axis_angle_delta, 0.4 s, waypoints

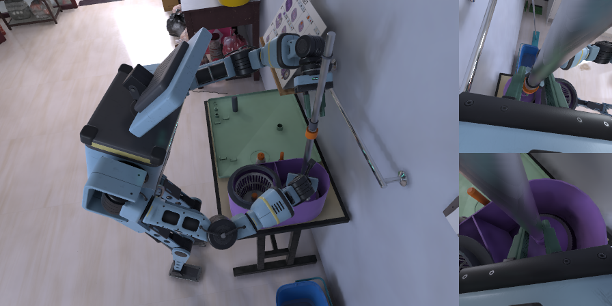R 626 53 907, 10 71 -70, 99 -15 0, 24. L 629 60 1256, 16 -69 -70, -97 -23 1, 33. Base. Camera 511 -683 1959, -15 62 -77, 99 14 -7

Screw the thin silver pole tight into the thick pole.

right position: 0.0 0.0 0.0; rotation: -0.89 0.46 -0.05 0.4; gripper: 0.1
left position: 0.0 0.0 -0.2; rotation: 0.00 0.02 1.00 30.6
base: 0.0 0.0 0.0
